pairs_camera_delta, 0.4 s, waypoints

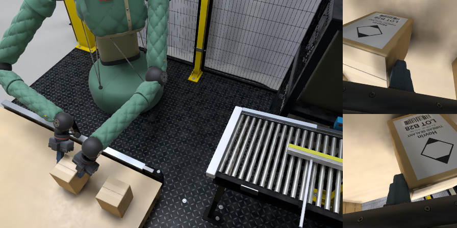R -540 237 1211, -17 97 19, 92 22 -31, 0. L -425 286 1175, -45 69 57, 80 60 -10, 0. Camera 1377, 1 -63 -77

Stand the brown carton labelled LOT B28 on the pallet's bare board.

R: position x=+5 y=+14 z=+13 rotation rx=-0.6 ry=+0.2 rz=-0.6 | L: position x=-9 y=+7 z=+18 rotation rx=+0.6 ry=-0.5 rz=+1.3
